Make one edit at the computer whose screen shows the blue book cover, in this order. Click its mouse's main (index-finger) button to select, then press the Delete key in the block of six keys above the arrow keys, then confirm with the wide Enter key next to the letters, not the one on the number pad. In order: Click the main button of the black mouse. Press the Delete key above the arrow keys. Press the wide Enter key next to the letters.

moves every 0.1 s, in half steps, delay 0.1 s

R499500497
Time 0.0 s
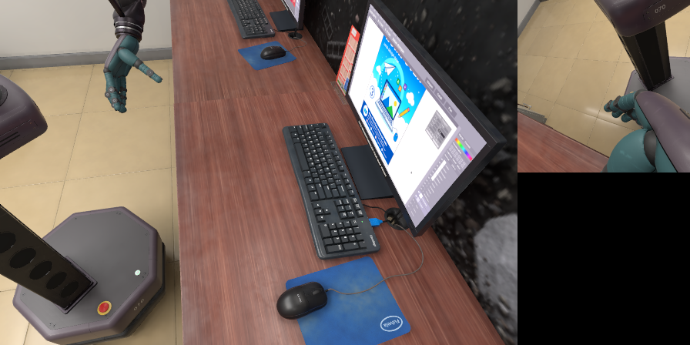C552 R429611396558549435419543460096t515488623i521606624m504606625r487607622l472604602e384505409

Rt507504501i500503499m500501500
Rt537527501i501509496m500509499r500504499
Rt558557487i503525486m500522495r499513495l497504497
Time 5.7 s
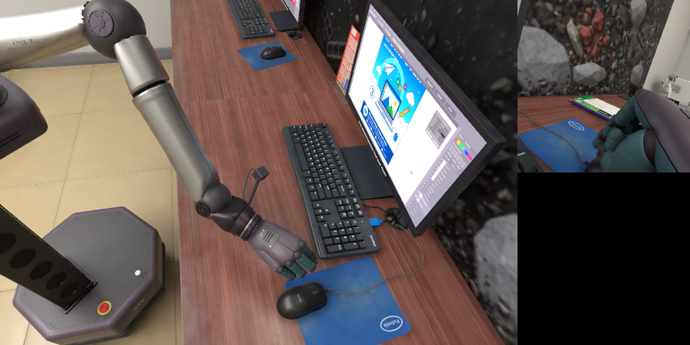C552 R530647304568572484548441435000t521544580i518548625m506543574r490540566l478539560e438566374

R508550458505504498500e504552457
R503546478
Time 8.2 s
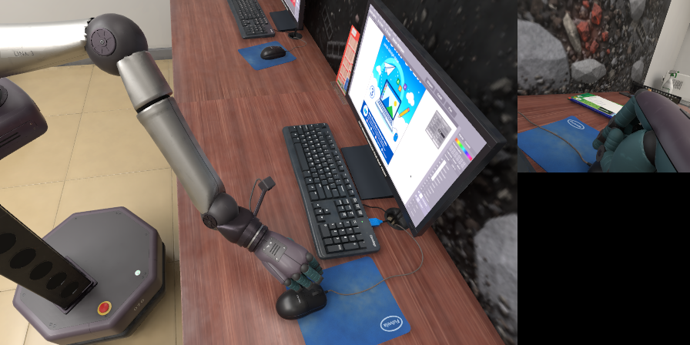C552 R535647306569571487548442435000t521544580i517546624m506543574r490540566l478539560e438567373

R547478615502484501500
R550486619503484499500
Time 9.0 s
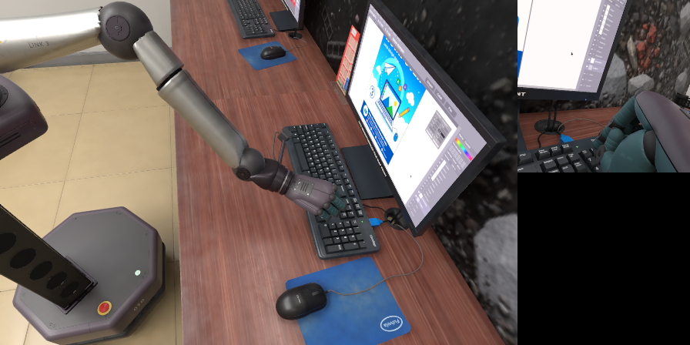C552 R552647347569572502561443444000t521544580i517546624m506543574r490540566l478539560e437572388

R517512542501494498500e501524504
hold
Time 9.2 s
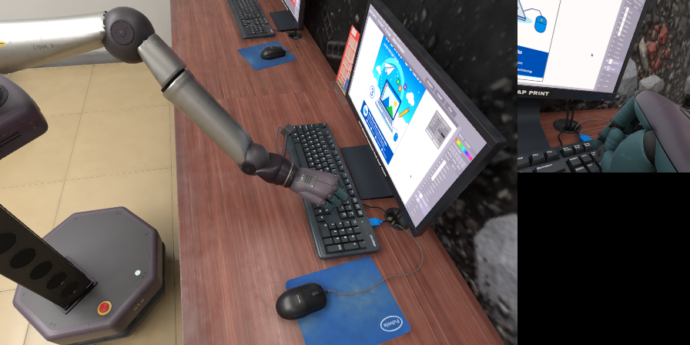C552 R555649352570572503561443446000t521544580i517546624m506543574r490540566l478539560e437574389

R500500506500498500500
R497496501
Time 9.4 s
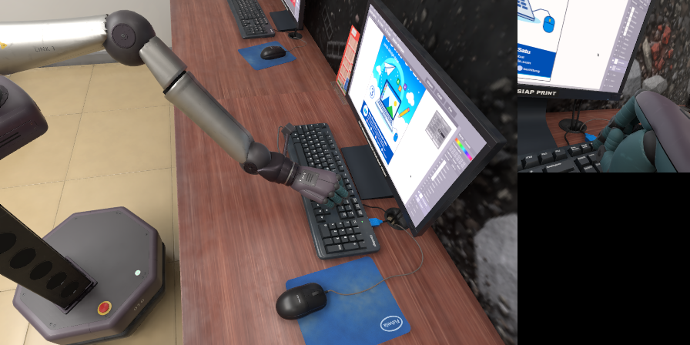C552 R555649352570572504562443446000t521544580i517546624m506543574r490540566l478539560e437575389

hold
hold
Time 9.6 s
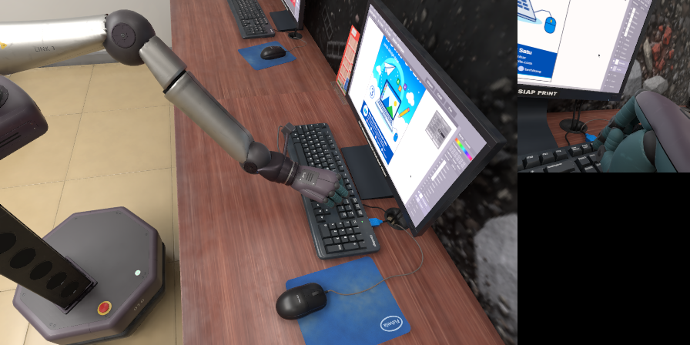C552 R555649352570572504562443446000t521544580i517546624m506543574r490540566l478539560e437575389

R496520499
R494540498
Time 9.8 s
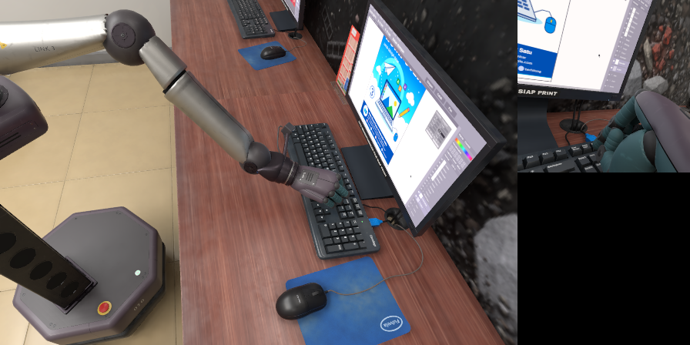C552 R555650352570572504562443446000t521544580i517546624m506543574r490540566l478539560e437575389

R494550498
R496544499e498554506
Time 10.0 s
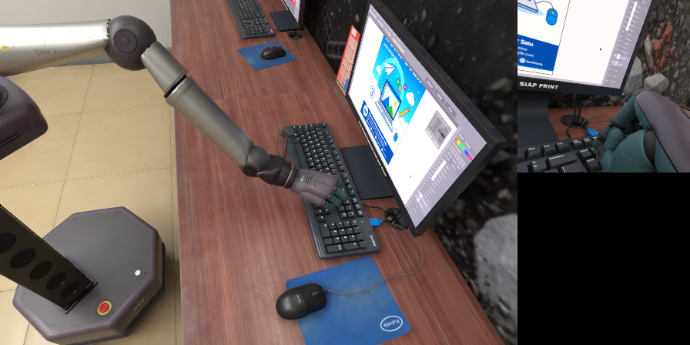C552 R554655352569572504562443446000t521544580i517546624m506543574r490540566l478539560e437579388

R496534499
R498526499
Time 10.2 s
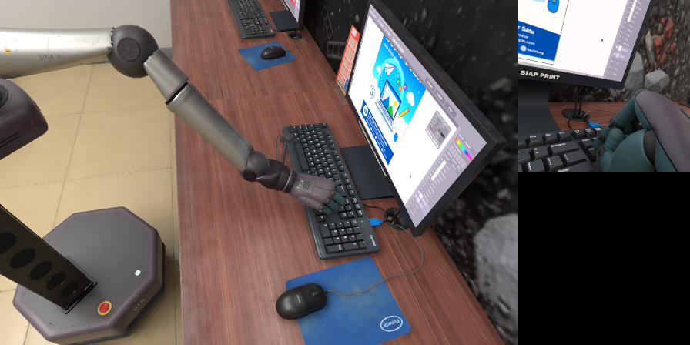C552 R554658352570572504562443446000t521544580i517546624m506543574r490540566l478539560e437583389

R498516499
R498506499i500502501
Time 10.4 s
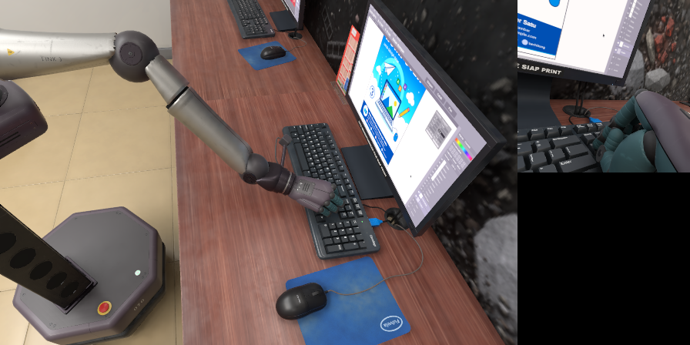C552 R555659352570571504562442446000t521544580i517547624m506543574r490540566l478539560e437585389

R496484499
R496464499
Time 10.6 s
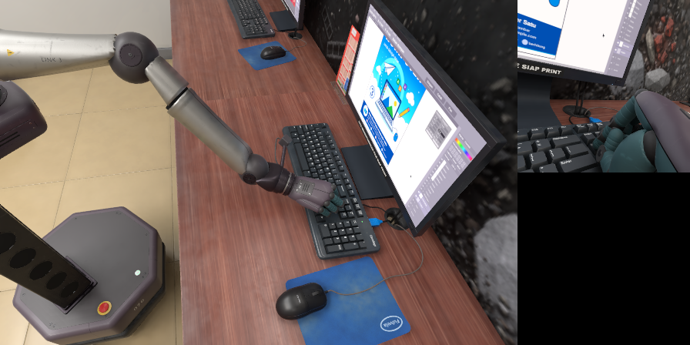C552 R554659352570571504562443446000t521544580i517548625m506543574r490540566l478539560e436585389

R498462499
R498474499
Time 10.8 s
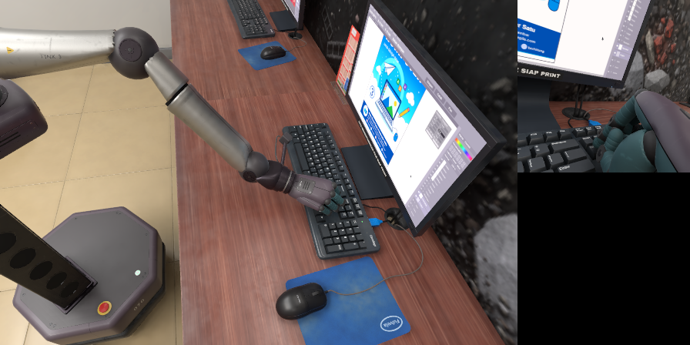C552 R554655352570572504562443446000t521544580i517548625m506543574r490540566l478539560e437582390

hold
hold
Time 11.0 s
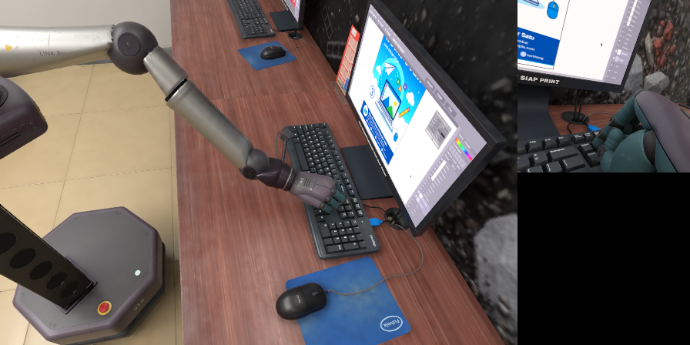C552 R554654352570572504562443446000t521544580i517548625m506543574r490540566l478539560e436581391

Ri500499500
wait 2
R481494523
